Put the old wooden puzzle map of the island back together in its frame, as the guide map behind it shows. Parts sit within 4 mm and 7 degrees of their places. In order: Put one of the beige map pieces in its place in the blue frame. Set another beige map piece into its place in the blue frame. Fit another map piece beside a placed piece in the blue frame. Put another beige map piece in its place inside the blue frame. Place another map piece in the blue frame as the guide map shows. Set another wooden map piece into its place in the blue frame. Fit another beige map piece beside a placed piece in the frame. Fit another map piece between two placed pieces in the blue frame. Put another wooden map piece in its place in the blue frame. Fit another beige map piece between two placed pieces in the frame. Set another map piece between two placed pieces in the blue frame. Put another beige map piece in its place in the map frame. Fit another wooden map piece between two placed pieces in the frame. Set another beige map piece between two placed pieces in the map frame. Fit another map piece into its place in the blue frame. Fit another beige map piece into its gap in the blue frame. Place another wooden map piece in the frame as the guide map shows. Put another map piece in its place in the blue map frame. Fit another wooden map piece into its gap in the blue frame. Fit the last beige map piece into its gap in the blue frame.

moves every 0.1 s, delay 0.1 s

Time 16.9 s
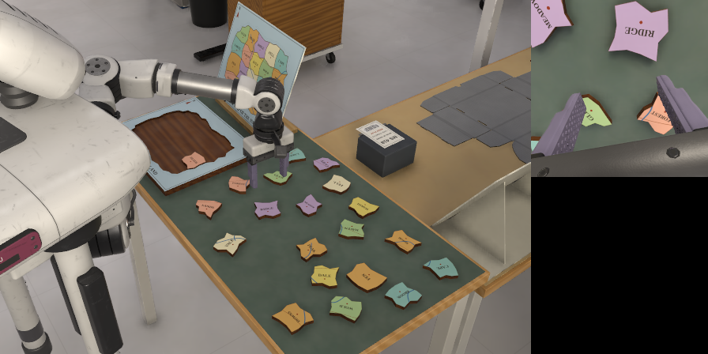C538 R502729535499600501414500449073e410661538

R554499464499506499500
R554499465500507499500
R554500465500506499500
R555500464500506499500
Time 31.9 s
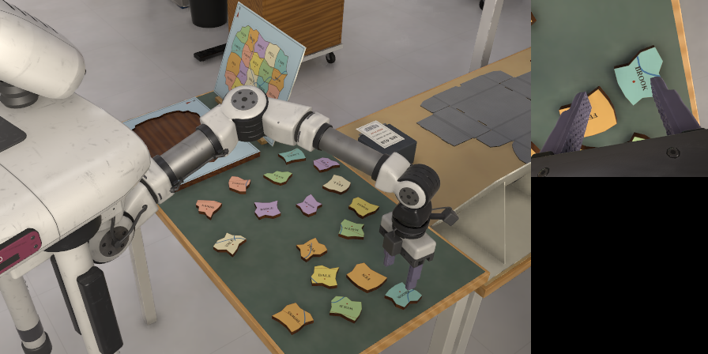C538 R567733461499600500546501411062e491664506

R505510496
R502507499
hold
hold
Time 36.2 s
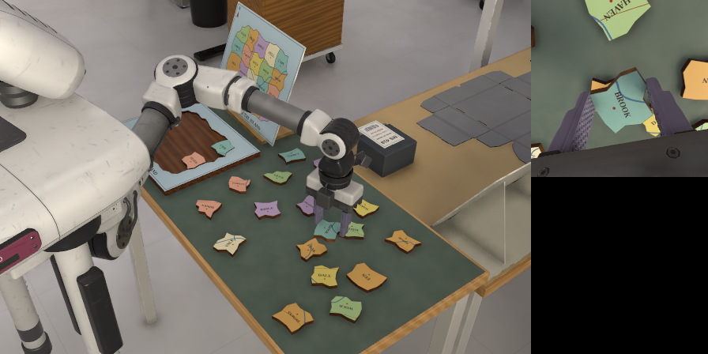C538 R531727495500600500582500443053e450660533

R451500546500483501500e439499509
R452499546500483501500
R452500546500484501500
R452501546500484500500
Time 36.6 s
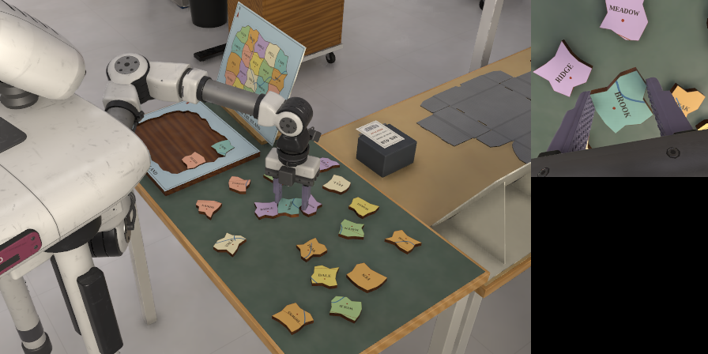C538 R510727515499600499594500465053e424660538

R452500546500483500500
R451500545500483500500
R451500546501483501500
R452500546501483501500
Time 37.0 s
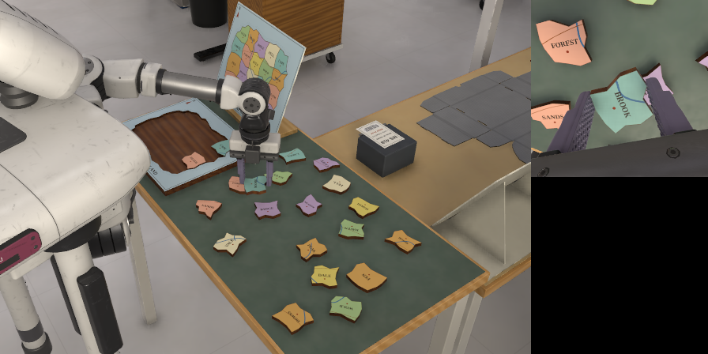C538 R489727535500600499599500489053e400660535

R452500546500484501500e462504486
R452500546500484500500e465506486
R452500546500483500500e469505486
R452499546501483500500
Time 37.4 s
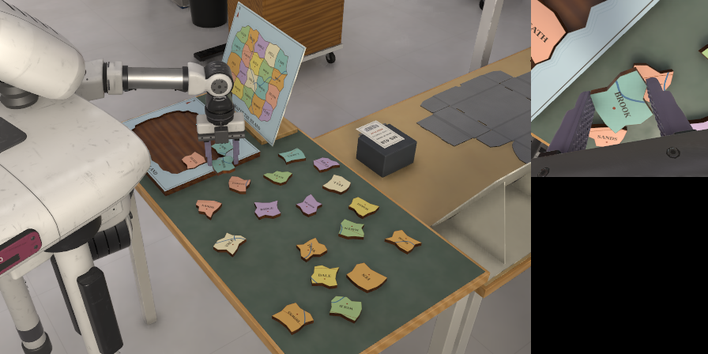C538 R468727554500600499599500514053e383662529

R453500545501484501500
R457500540501486501500
R464501534500487500500
R474502525500491500500
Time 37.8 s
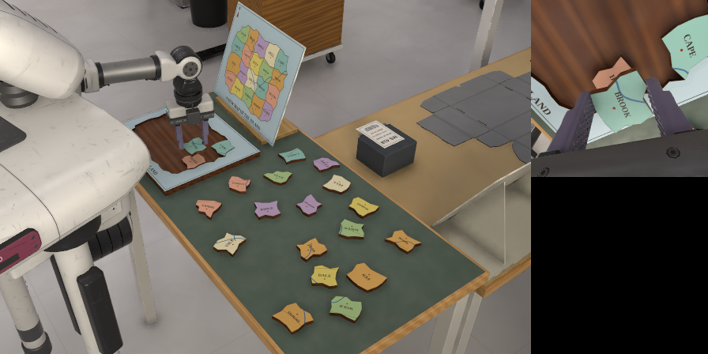C538 R449727573499600499593501536053e374663524

R484505516501494500500
R493509507
R498512502
R500512500
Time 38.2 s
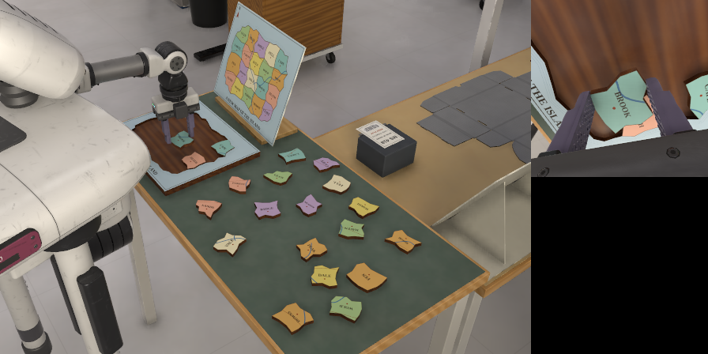C538 R441730580500600500589500546053e372664523

R500511500
R500509500
R500507500
hold
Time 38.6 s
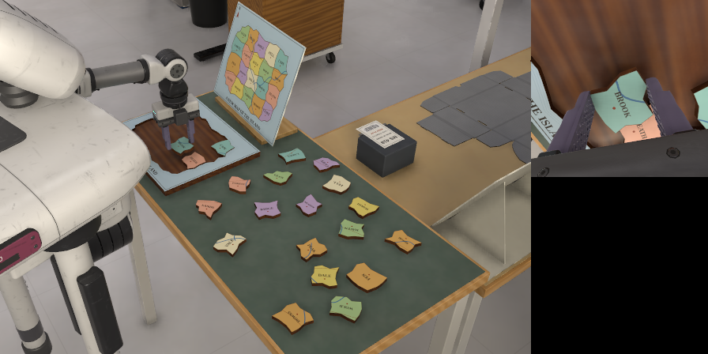C538 R440734580500600500589500546053e371666524

hold
R500500500
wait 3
R499501501499500500500
R499502501
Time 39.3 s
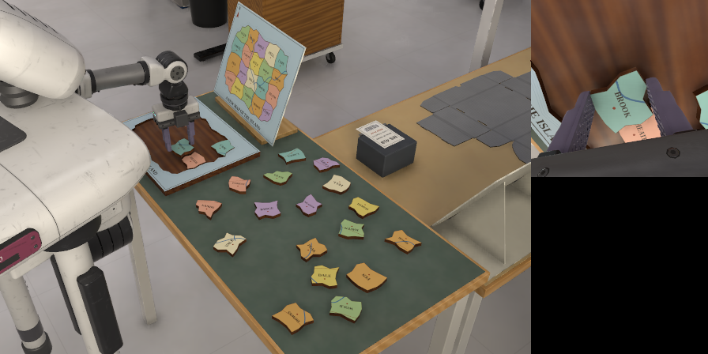C538 R440735580500600500589500546053e371667524

R500502501
R500503500
R500504500
R500505500
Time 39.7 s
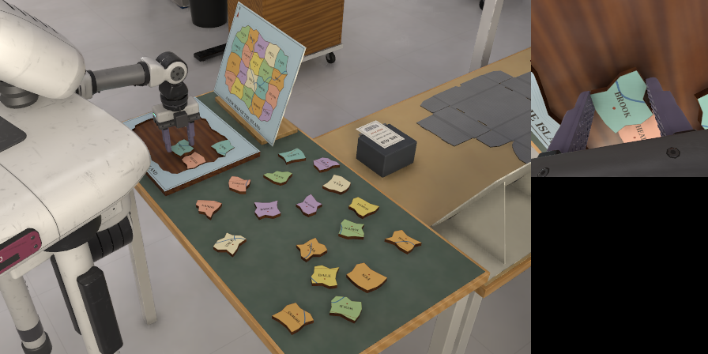C538 R440737581500600499589501546053e372668524

R500505500
R500504499
R501503499
R501502500
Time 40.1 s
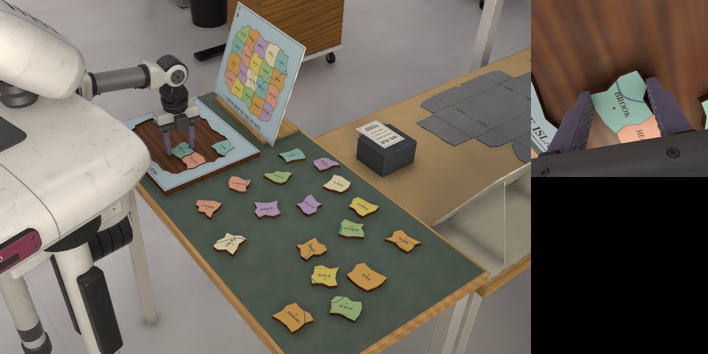C538 R440738580500600499589501546053e372668525

hold
hold
R500500500500500500510
R500500500500500500507
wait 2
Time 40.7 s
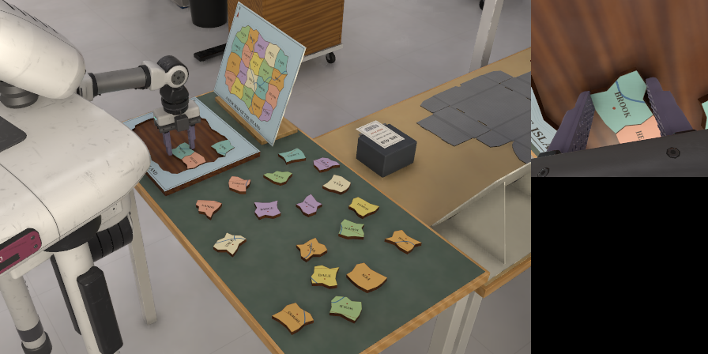C538 R441739580500600499589501546053e372669525

hold
hold
hold
hold
R500497500
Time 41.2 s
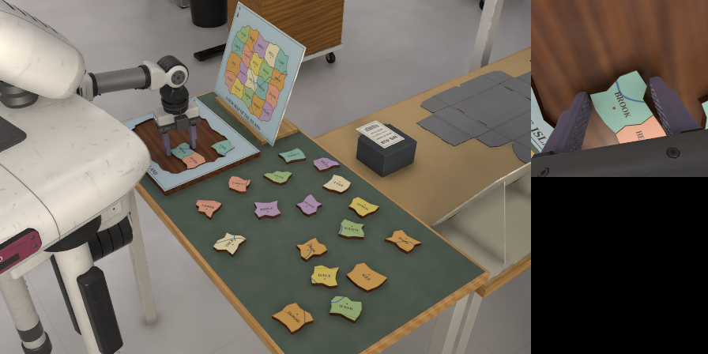C538 R441739580500600499589501546060e372669525

R500493499
R502488498
R504485496
R511485489500499500500
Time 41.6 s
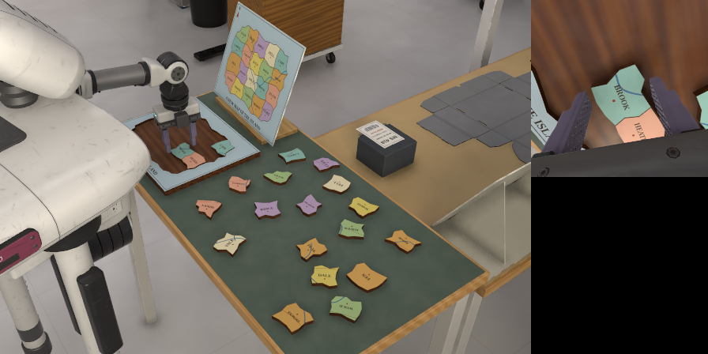C538 R441735580500600499589501546060e372667524

R520488481500499500515
R529493472
R536497466
R541500461500499500500e515496508
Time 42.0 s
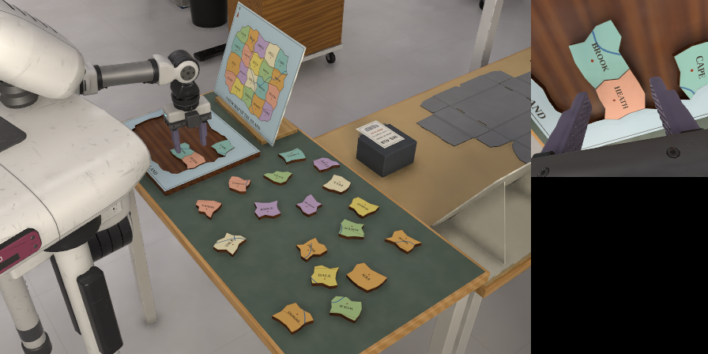C538 R451731571500600499589501546060e374663525

R543500459e519497510
R543500458499499500500
R543500458499499500500
R543500458500499500500
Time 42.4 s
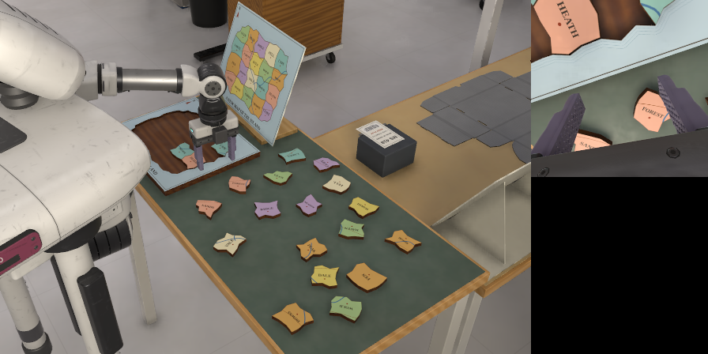C538 R469731553499600499588501548075e382661528

R543501459500499500500
R542502459
R540504461500499499500
R535507466
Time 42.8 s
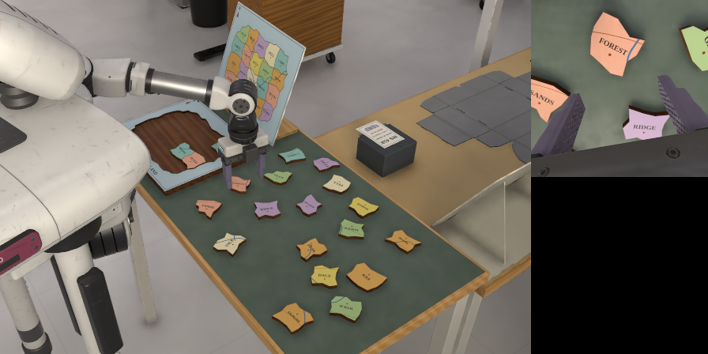C538 R487731536499600500587501549075e397658533

R528509473500499500500e530505509
R519510482e521507507
R511510490e512505504
R504508496
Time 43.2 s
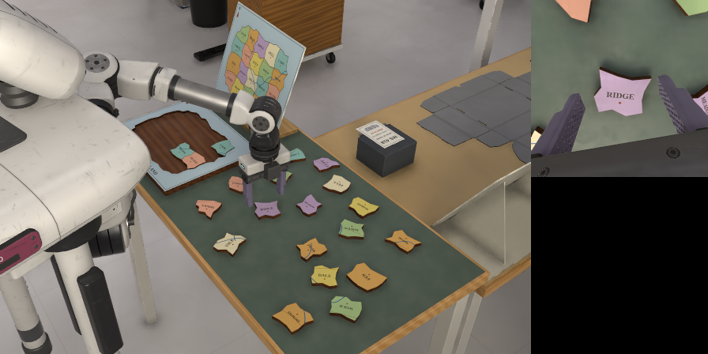C538 R497735526499600500587501550075e410659537

R501506499
hold
hold
hold
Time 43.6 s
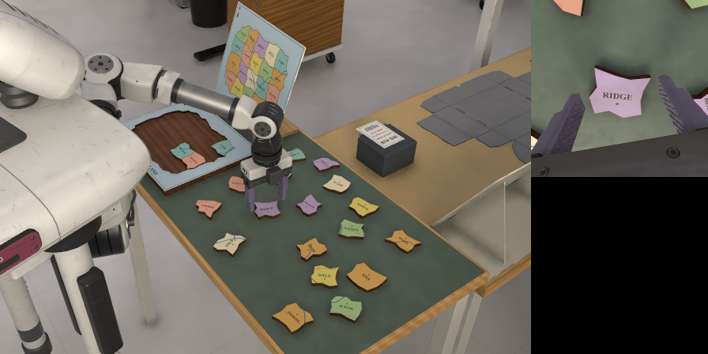C538 R498737525499600500587501550075e412660537

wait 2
R500501500
R500502500499499500500
R500503500
R500504501
R500504500
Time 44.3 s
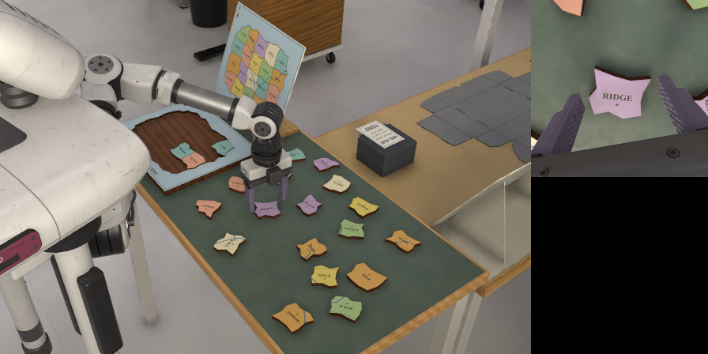C538 R498738525499600499586501551075e411660537

R500505500
R499505500
R499504500
R500502500
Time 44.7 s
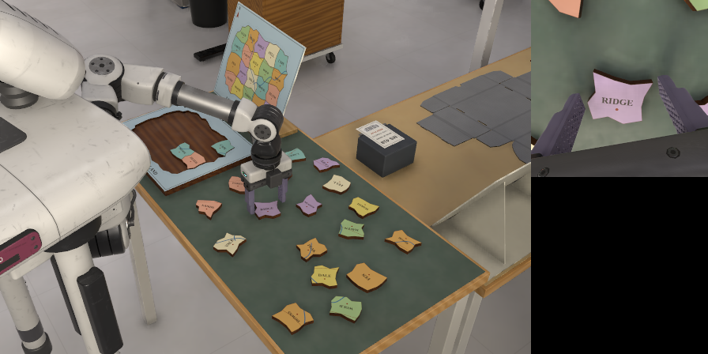C538 R498740525499600499586501551075e412661538

hold
hold
R500500500500500500482
hold
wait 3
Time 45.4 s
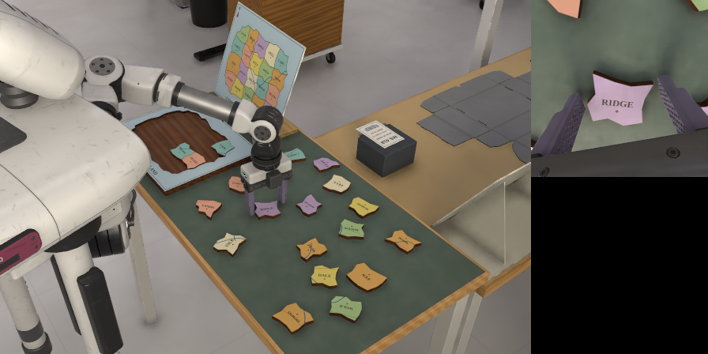C538 R498741525499600499586501551075e412661538

hold
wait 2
R500496500
R500491500
R499485502500501500500
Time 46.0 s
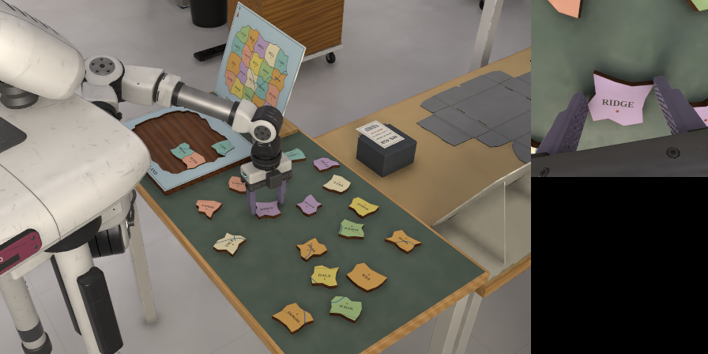C538 R498740525499600499586501551067e412661538

R497481506500503500500
R492479515500506500500
R486481526500510500500
R480486539500516500500
